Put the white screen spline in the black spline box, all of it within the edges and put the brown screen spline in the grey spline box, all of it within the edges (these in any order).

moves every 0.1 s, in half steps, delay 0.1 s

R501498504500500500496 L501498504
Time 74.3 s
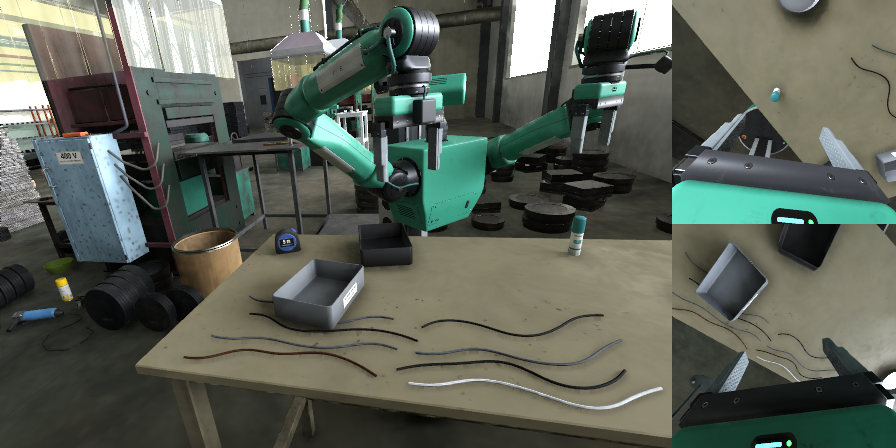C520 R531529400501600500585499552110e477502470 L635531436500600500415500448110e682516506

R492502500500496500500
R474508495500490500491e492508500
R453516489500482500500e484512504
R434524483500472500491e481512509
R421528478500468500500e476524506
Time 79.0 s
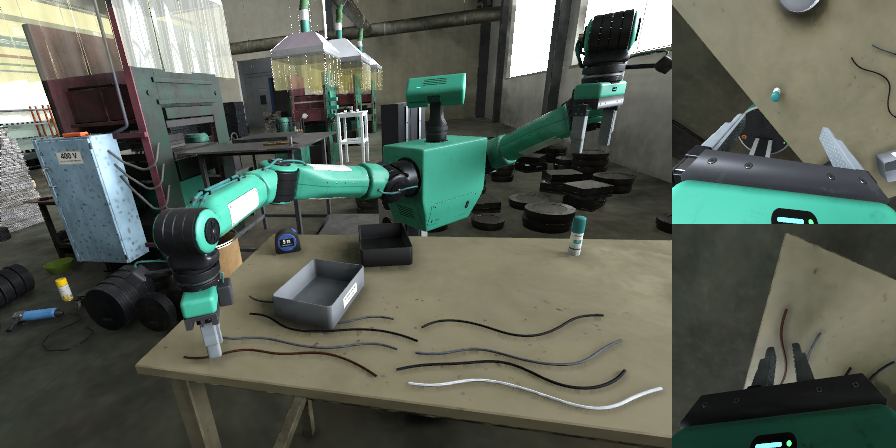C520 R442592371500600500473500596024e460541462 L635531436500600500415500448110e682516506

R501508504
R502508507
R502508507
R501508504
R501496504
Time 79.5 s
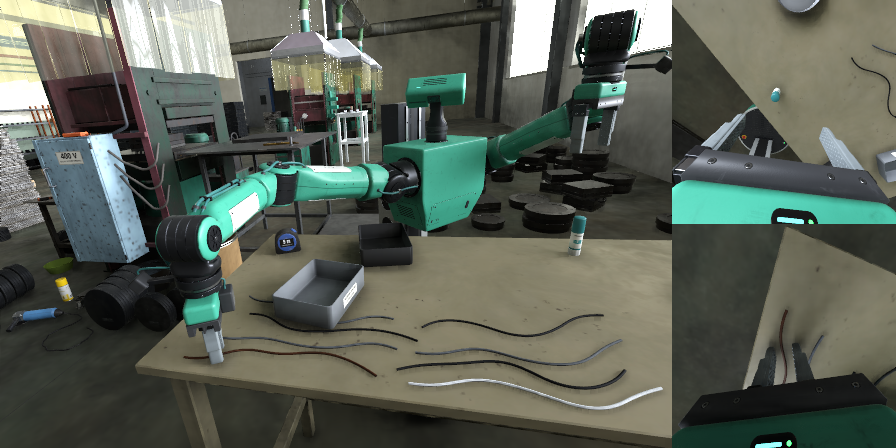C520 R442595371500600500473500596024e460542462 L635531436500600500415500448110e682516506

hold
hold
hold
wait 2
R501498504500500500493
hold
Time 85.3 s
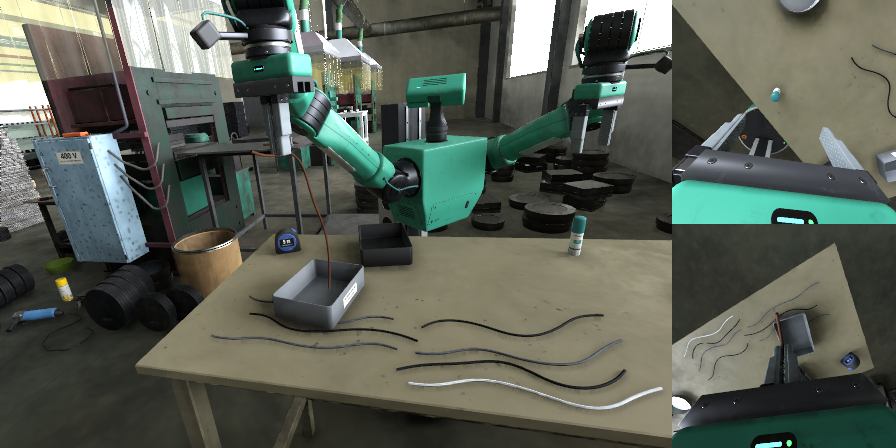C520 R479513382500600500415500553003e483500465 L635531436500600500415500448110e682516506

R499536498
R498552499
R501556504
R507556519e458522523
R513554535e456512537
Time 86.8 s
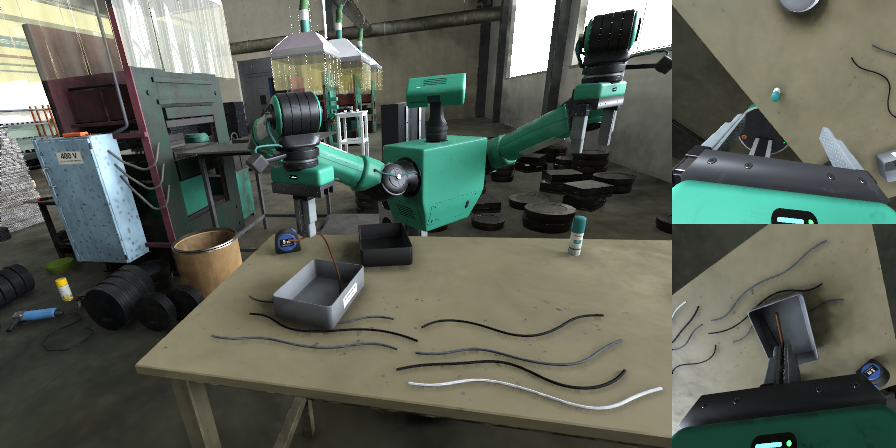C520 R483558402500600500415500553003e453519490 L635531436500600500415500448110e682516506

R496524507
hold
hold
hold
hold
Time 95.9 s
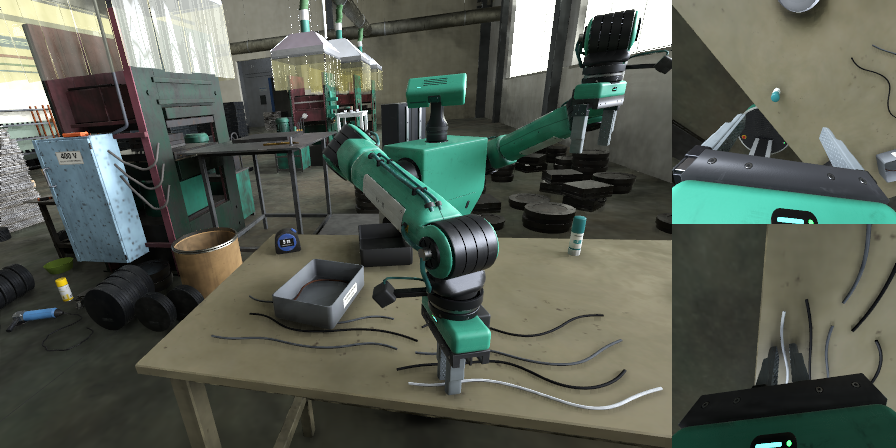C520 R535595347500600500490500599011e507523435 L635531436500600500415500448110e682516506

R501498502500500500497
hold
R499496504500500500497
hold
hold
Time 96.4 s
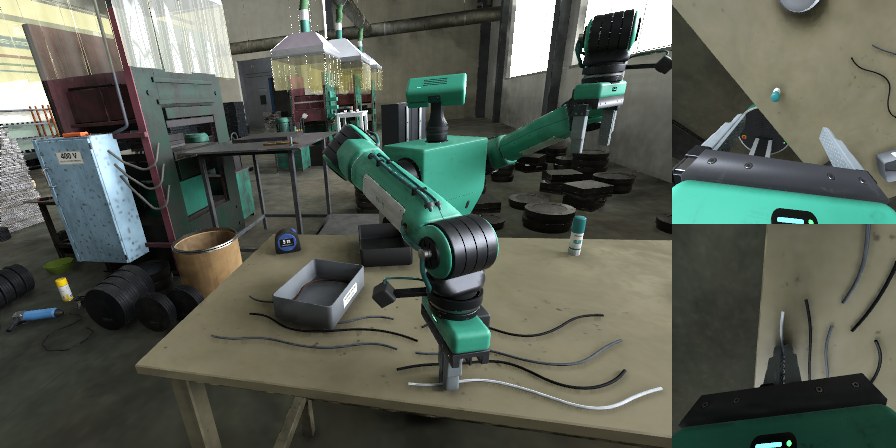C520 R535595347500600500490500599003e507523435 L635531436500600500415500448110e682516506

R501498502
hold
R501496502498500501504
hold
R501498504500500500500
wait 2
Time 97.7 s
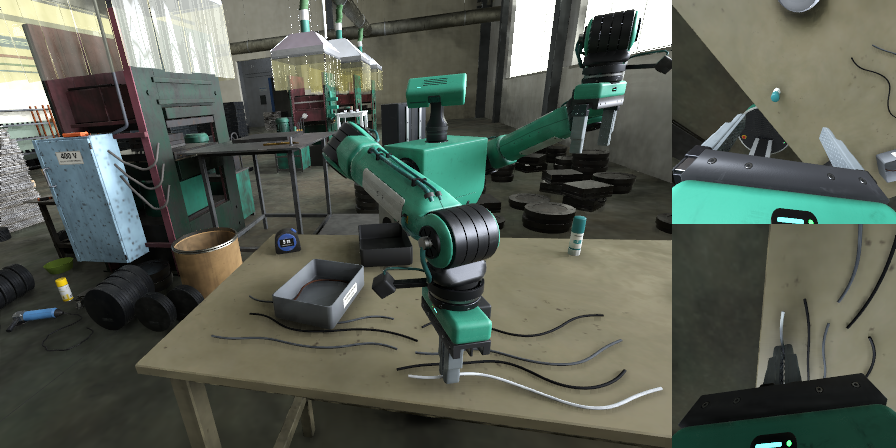C520 R535589347500600500490500599003e508520436 L635531436500600500415500448110e682516506

R501424504500496500500
R501412504498494501500
R500402506498490501500
R502396509498486501500e524472509
R501392511496482501500e524468511
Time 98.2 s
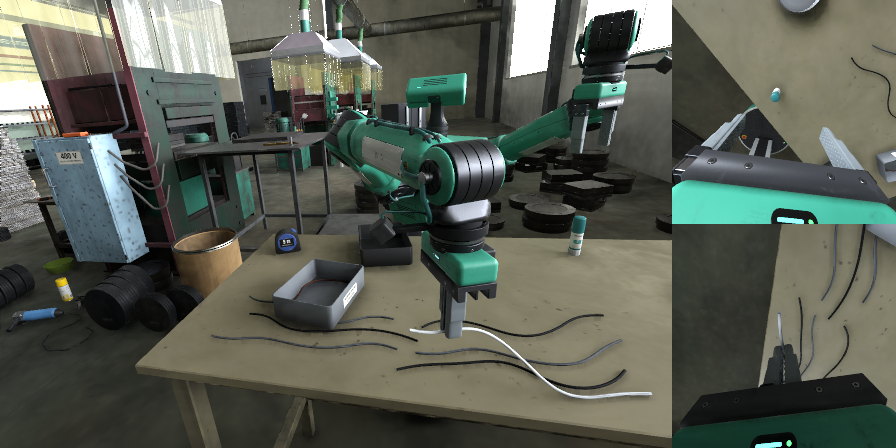C520 R534567348500600499484501599003e510513439 L635531436500600500415500448110e682516506

R501392513494478500500
R500394515494474500500
R498394516493472502500
R498398520493470502500
R501402527493466502500
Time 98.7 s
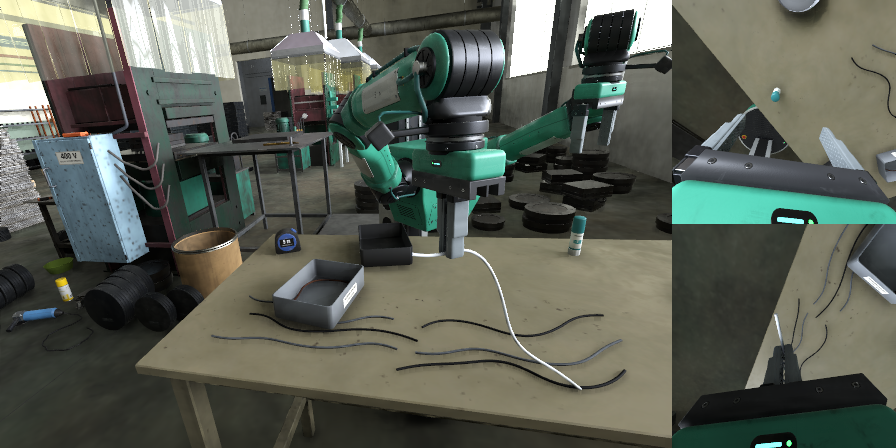C520 R534539351500600492461507592003e513504444 L635531436500600500415500448110e682516506

R498412535495466505500
R496422545496466505500
R494434557499466504500e479468536
R493446569499466504500e463468543
R492460581501464502500e447476549
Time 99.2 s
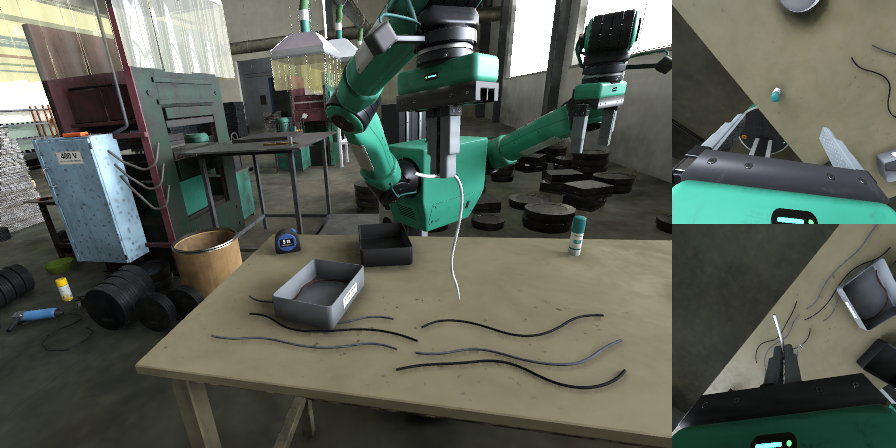C520 R533518362500599488434508574003e507495454 L635531435500600500415500448110e682516506

R491472591503464503500
R489482599505466504500
R489488605507466504500
R490494607508466502500
R490496609508468502500
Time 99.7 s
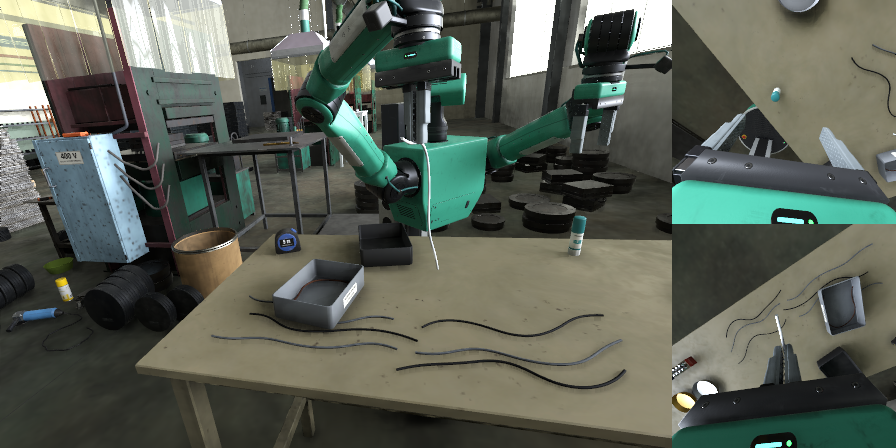C520 R530513387499600491413504549003e486494469 L635531436500600500415500448110e682516506

R488498609508468502500e442510550
R488498607508466500500e453500557
R491496604508468500500e464494562
R492496595508472500500e468498555
R493498583506476502500e475496551
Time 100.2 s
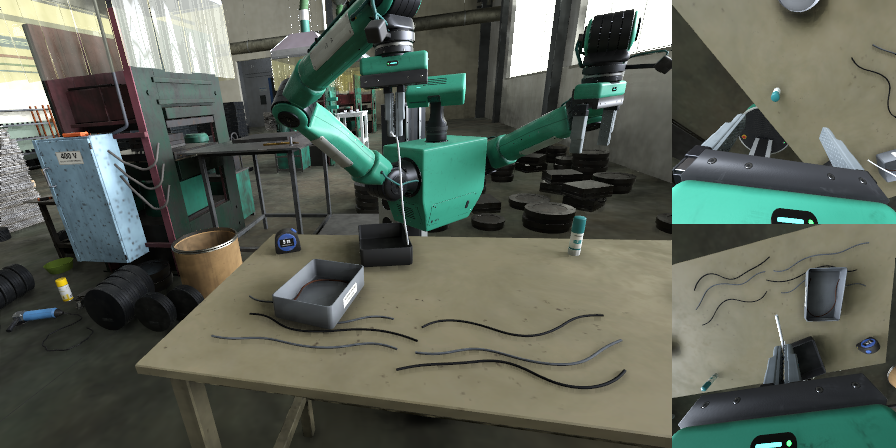C520 R526513415500600496402501521003e473495485 L635531436500600500415500448110e682516506

R493498569506480502500e480498542
R495496555504484499500e484504527
R496498543504488499500
R498498529502492501500
R499498518502494501500
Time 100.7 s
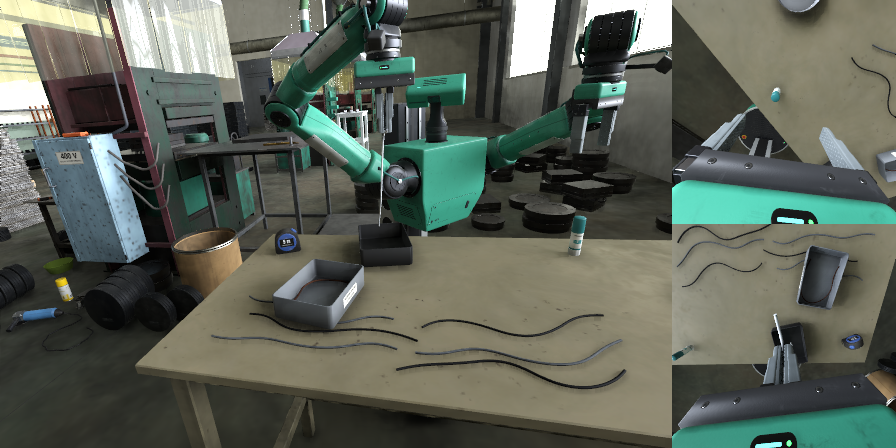C520 R525513430500600500400500505003e468497492 L635531436500600500415500448110e682516506

hold
R500498506
hold
hold
hold
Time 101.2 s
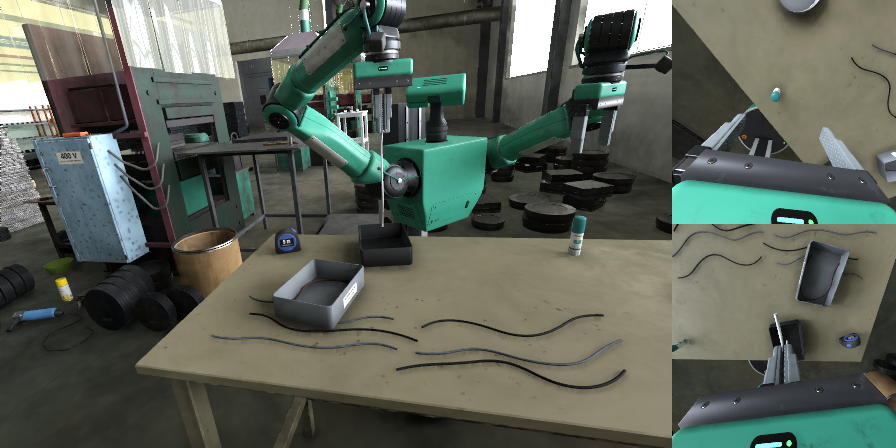C520 R524513431500600501400500503003e467497492 L635531436500600500415500448110e682516506

hold
hold
hold
hold
hold
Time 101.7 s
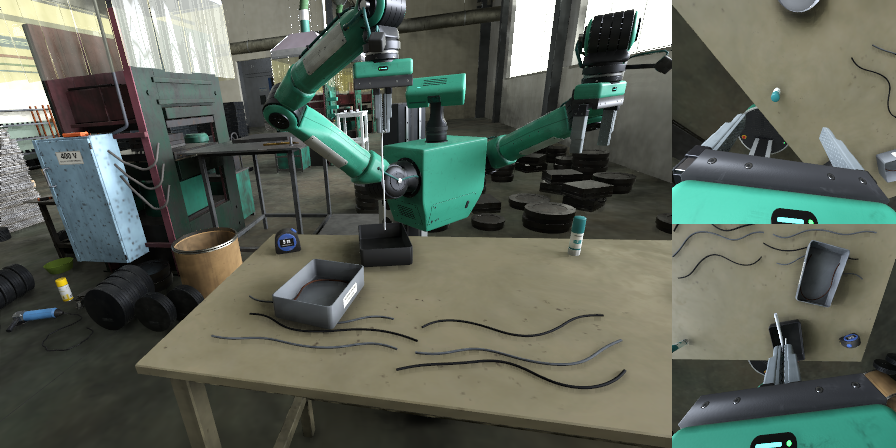C520 R524513431500600500400500503003e467497492 L635531436500600500415500448110e682516506

hold
hold
hold
hold
hold
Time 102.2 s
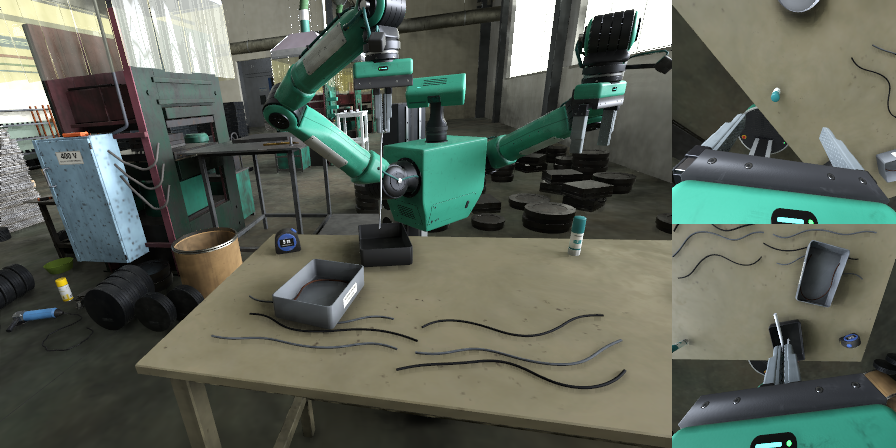C520 R524513431500600501400500503003e467497492 L635531436500600500415500448110e682516506

hold
hold
hold
hold
hold
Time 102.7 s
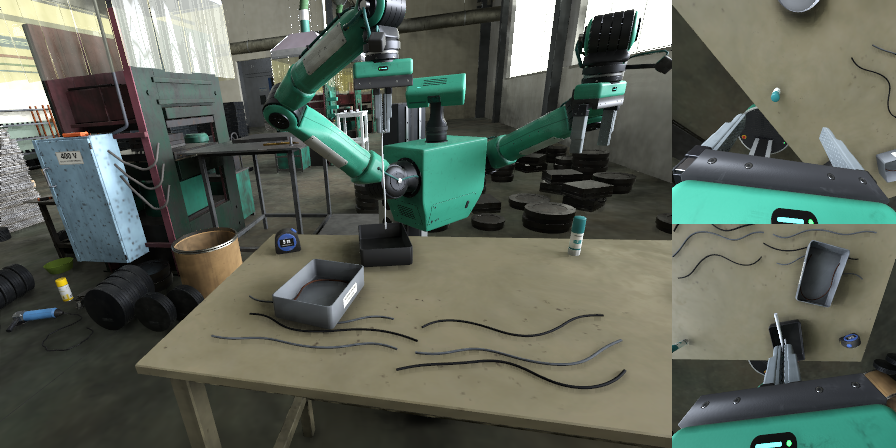C520 R524513431500600501400500503003e467497492 L635531436500600500415500448110e682516506

hold
hold
hold
hold
hold
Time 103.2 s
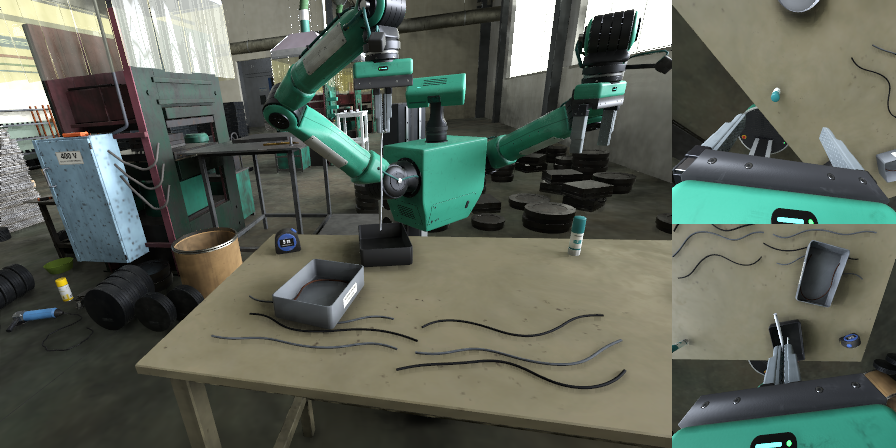C520 R524513431500600500400500503003e467497492 L635531436500600500415500448110e682516506

hold
hold
hold
R501514496498500499500
R503532490e496504499
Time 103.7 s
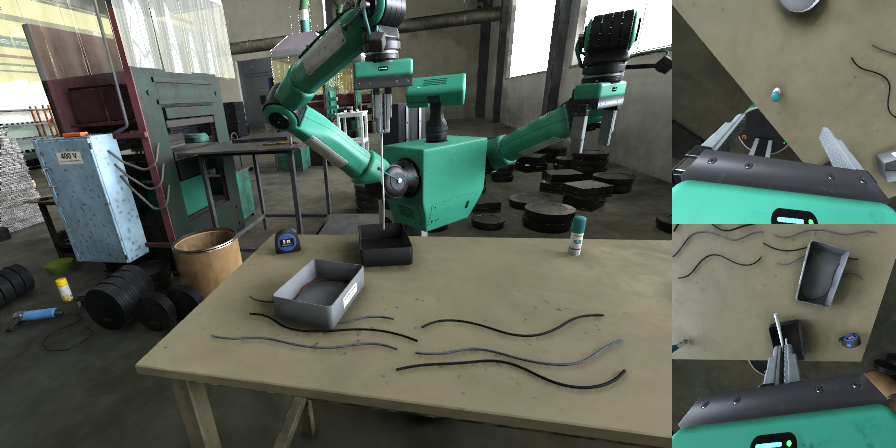C520 R524513431500600500400500503003e467498492 L635531436500600500415500448110e682516506

R501546488e498498508
R503550490e495504503
R501556496e485520494
R499558502e479530492
R496552522e472534503
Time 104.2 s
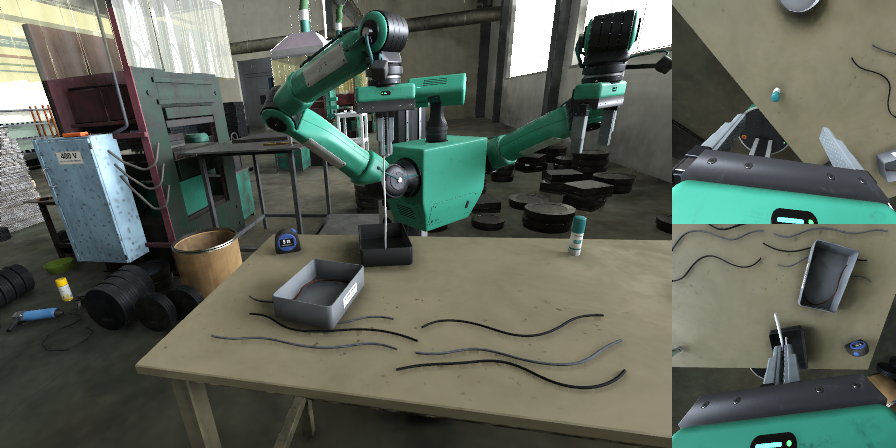C520 R525527428500600500400500503003e464501493 L635531436500600500415500448110e682516506

R492542543e468534518
R488528565e472514548
R485518577e476508564
R483512582e472518561
R485516581e471530552
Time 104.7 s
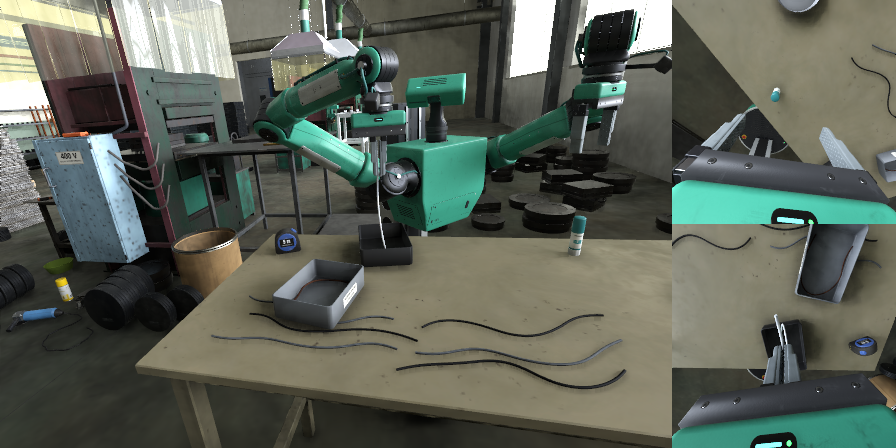C520 R522536440500600499400500503003e457506502 L635531436500600500415500448110e682516506

R489524576e472532546
R497536570e476532539
R510550559e480528528
R519560545e484524512
R523566521e490518493
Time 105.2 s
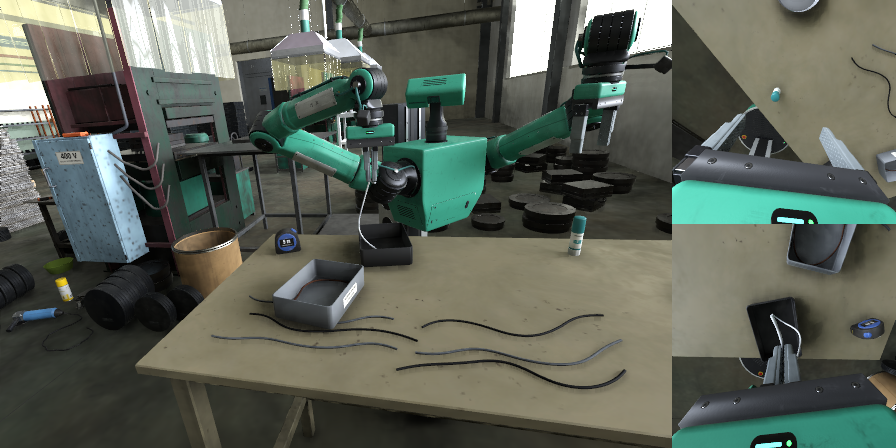C520 R520545459500600499400500503003e450514514 L635531436500600500415500448110e681517506

R523568500e494514477
R522560488e497510468
R517544484e500504471
R508522492
hold
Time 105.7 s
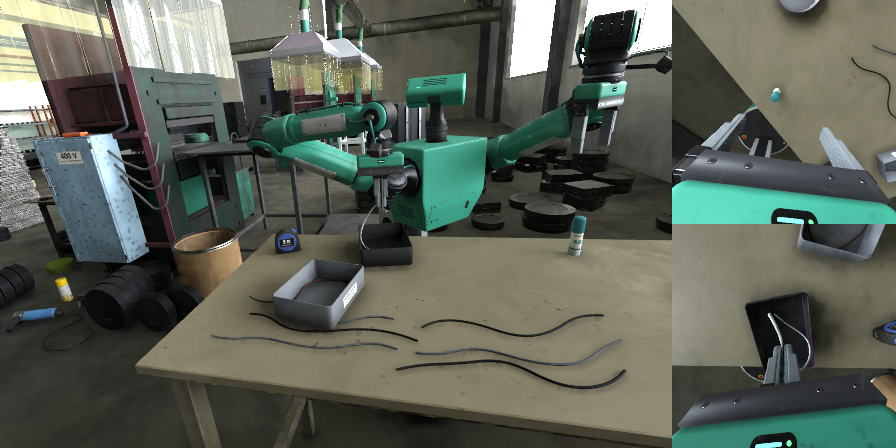C520 R526563458500600500400500503003e449517509 L635532435500600500415500448110e682516506

R501498502
hold
R501500502
R507514504499500498500
R515532504500500494500
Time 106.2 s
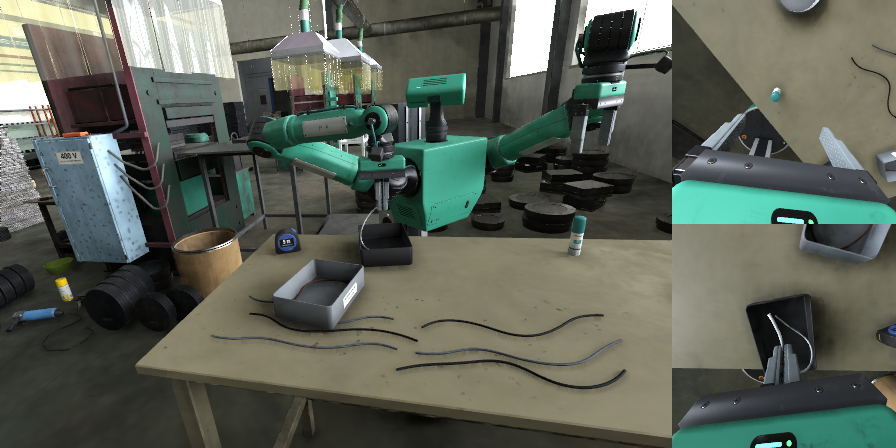C520 R526564458500600500400500503003e449518509 L635531436500600500415500448110e682516506

R521546506500500492500
R525554507499500489500
R523556507499498483500e487528503
R521554506499500475500e483530522
R515546506498500470500
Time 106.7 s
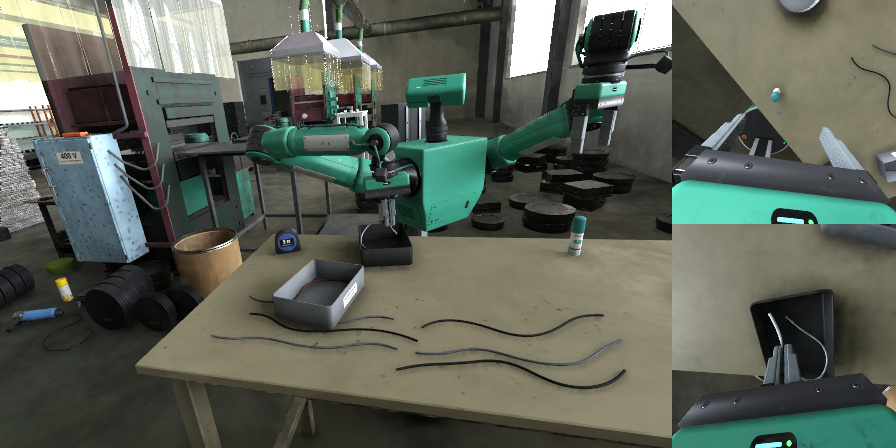C520 R532578459512599500401512503003e446525508 L635532435500600500415500448110e682516506

R511538505497500468500
R510532503497500466500
R508530502499500466500
R506528502499500468500
R506522502497500474500
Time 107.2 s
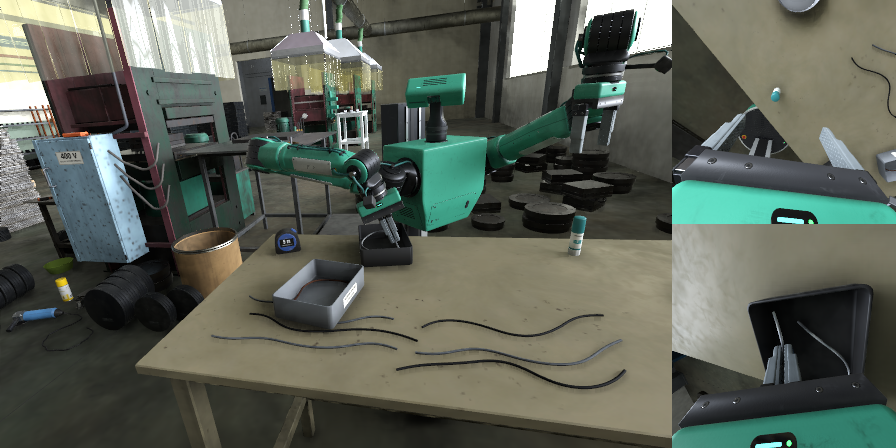C520 R534588459542591499409542503003e442534522 L635531436500600500415500448110e682516506

R503512503498500485500
hold
hold
hold
R501498502500500500515
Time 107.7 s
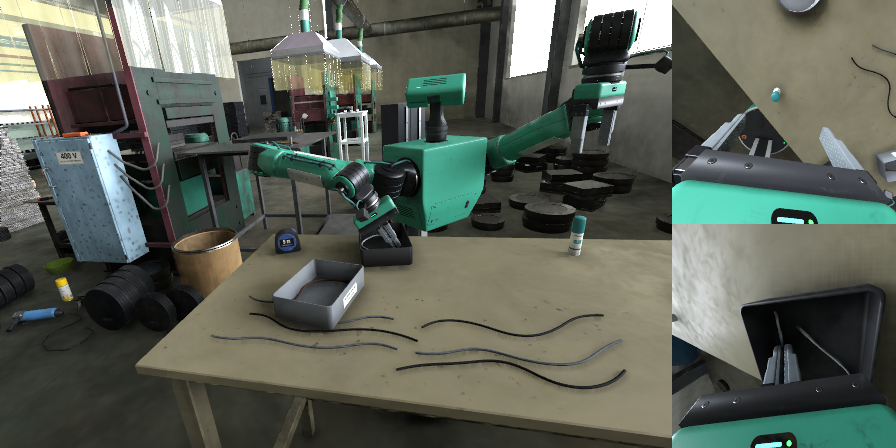C520 R535591459550586498414550502003e441536525 L635531436500600500415500448110e682517506

hold
hold
hold
R499488502
R499470504501500502500
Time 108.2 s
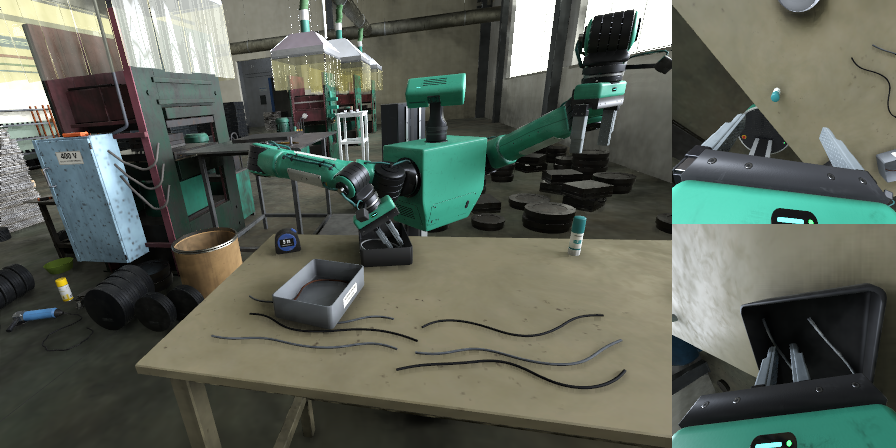C520 R535590459550586498414550502018e441536525 L635531436500600500415500448110e682516506

R497448503502500509500
R493428502501500519500
R492414500501500527500e508470458
R490408497501500532500e514460442
R497414489501500532500e522456423
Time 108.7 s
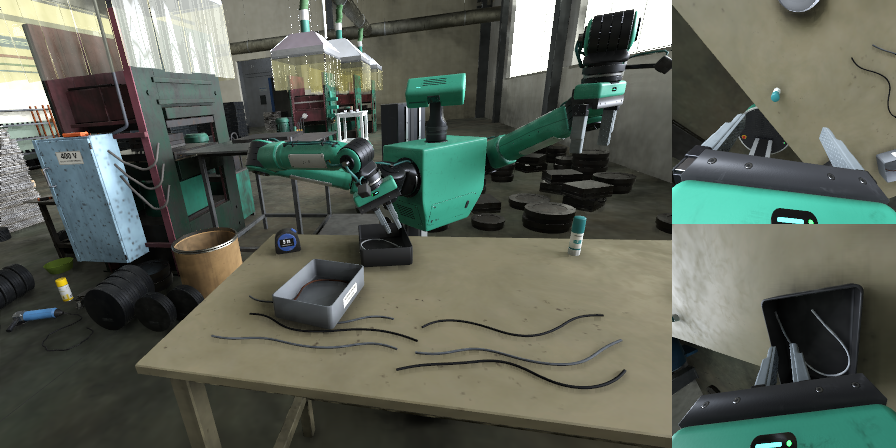C520 R533573459536593499407536503018e443530517 L635531436500600500415500448110e682516506

R508426473502500530500e525466397
R513436462503500528500e534462393
R519446455501500525500e545442413
R524452453500500523500e557420439
R526458453501500519500e561416455
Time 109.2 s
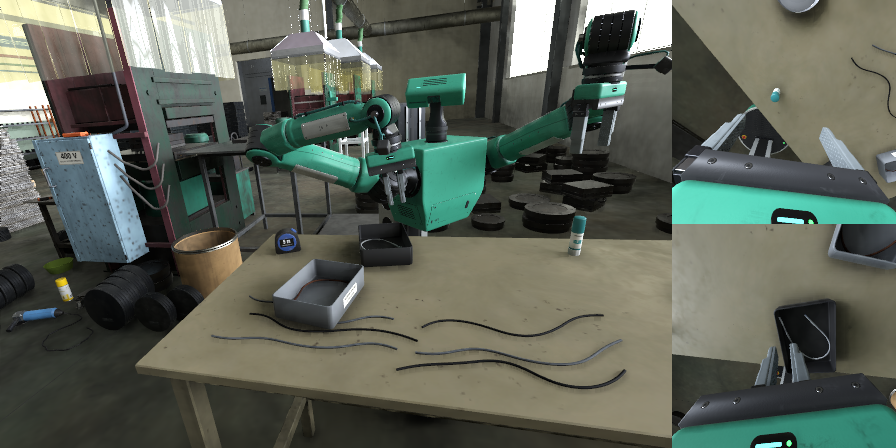C520 R536555450510599500401510503018e453515495 L635532435500600500415500448110e682516506

R522464458502500515500e557428468
R517474469501500511500
R508486488
R502494501498500501500
R499498504
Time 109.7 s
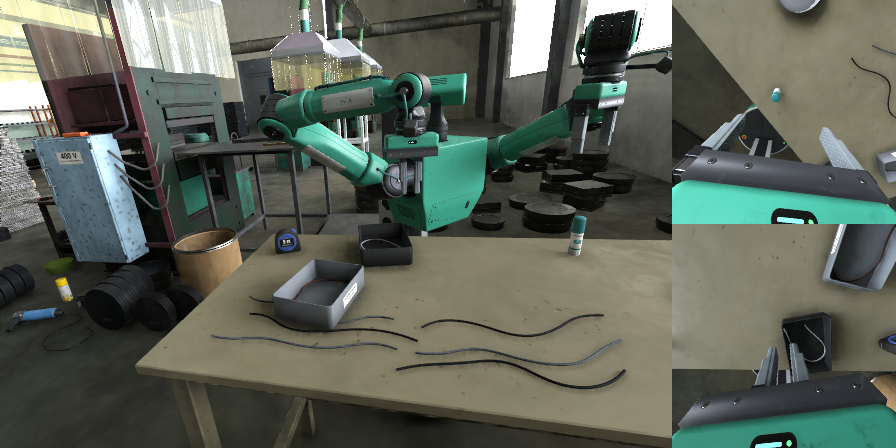C520 R540549442500600501400500503018e462504491 L635532435500600500415500448110e682516506

hold
hold
hold
hold
hold
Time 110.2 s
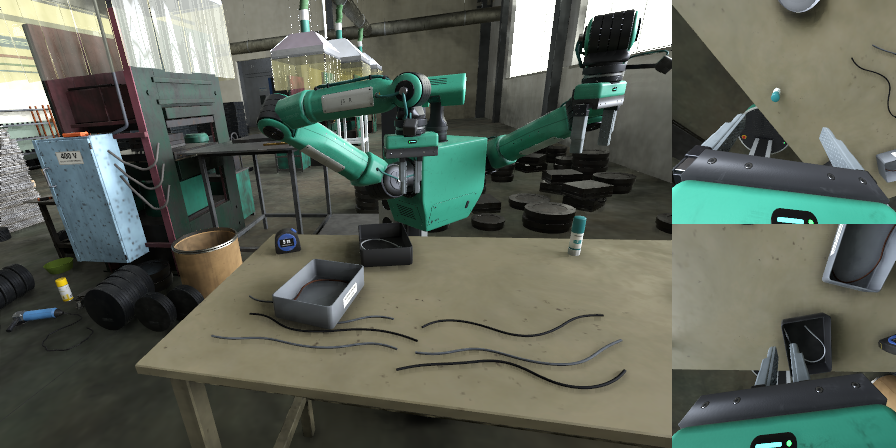C520 R540549442499600500400499503018e462504491 L635531436500600500415500448110e682516506

hold
hold
hold
hold
hold
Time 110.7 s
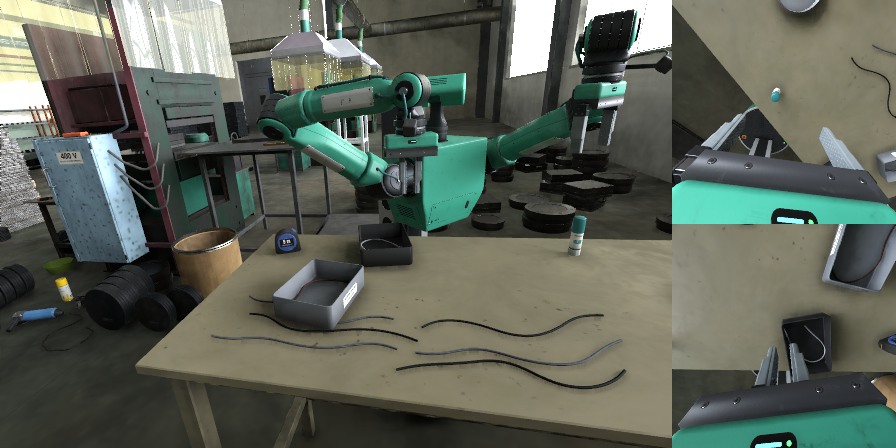C520 R540549442500600500400500503018e462504491 L635531436500600500415500448110e682516506

hold
